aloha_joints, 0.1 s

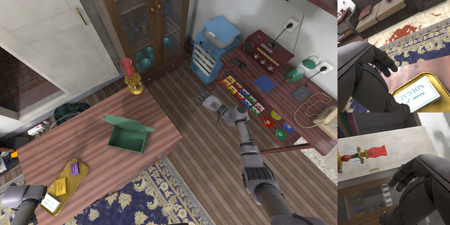R joints 11 19 71 111 -49 -137, 593 -238 224, 83 23 -50, 12 81 57, 50, tips 15 14 124, 23 79 125, 5 79 125, -14 79 122, -35 80 109. L joints -27 48 67 30 -74 139, 81 719 113, 0 0 -100, 83 -56 0, 62, tips 15 -8 125, 24 -85 126, 5 -85 125, -14 -86 122, -36 -85 109. Torso joints 741. Base. Camera 216 -5 978, 36 -3 -93, -9 -100 0
[-0.477, 0.845, 1.172, 0.522, -1.296, 2.424, 0.65, 0.015, -0.008, 0.125, 0.024, -0.085, 0.126, 0.005, -0.085, 0.125, -0.014, -0.086, 0.122, -0.036, -0.085, 0.109, 0.197, 0.334, 1.234, 1.930, -0.848, -2.394, 0.52, 0.015, 0.014, 0.124, 0.023, 0.079, 0.125, 0.005, 0.079, 0.125, -0.014, 0.079, 0.122, -0.035, 0.080, 0.109, 0.741, 0.000, 0.000, 0.000]

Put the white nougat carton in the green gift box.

[-0.491, 0.857, 1.190, 0.534, -1.300, 2.434, 0.65, 0.015, -0.008, 0.125, 0.024, -0.085, 0.126, 0.005, -0.085, 0.125, -0.014, -0.086, 0.122, -0.036, -0.085, 0.109, 0.192, 0.335, 1.253, 1.920, -0.842, -2.376, 0.52, 0.015, 0.014, 0.124, 0.023, 0.079, 0.125, 0.005, 0.080, 0.125, -0.014, 0.079, 0.122, -0.035, 0.080, 0.109, 0.715, 0.000, 0.000, 0.000]
